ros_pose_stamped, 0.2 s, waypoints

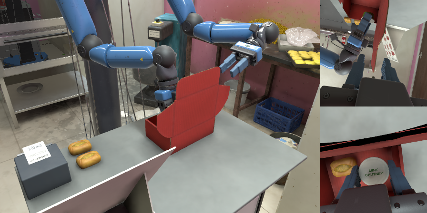R 568 -38 119, 30 1 -95, 4 -100 0, 56. L 599 160 273, 3 -91 -42, 100 3 0, 36. Base. Camera 1125 -507 604, -70 51 -50, 59 81 0
right_pose: {position: {x: 0.5680, y: -0.0377, z: 0.1192}, orientation: {x: -0.988, y: -0.019, z: -0.154, w: 0.002}}
right_gripper: {position: 0.0560}
left_pose: {position: {x: 0.5991, y: 0.1596, z: 0.2734}, orientation: {x: 0.587, y: 0.606, z: -0.374, w: 0.385}}
left_gripper: {position: 0.0362}
base: {forward: 0.0000, left: 0.0000, turn_left: 0.000}

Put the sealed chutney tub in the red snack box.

right_pose: {position: {x: 0.5702, y: -0.0379, z: 0.0819}, orientation: {x: -0.988, y: -0.020, z: -0.155, w: 0.003}}
right_gripper: {position: 0.0511}
left_pose: {position: {x: 0.5993, y: 0.1593, z: 0.2733}, orientation: {x: 0.587, y: 0.606, z: -0.374, w: 0.385}}
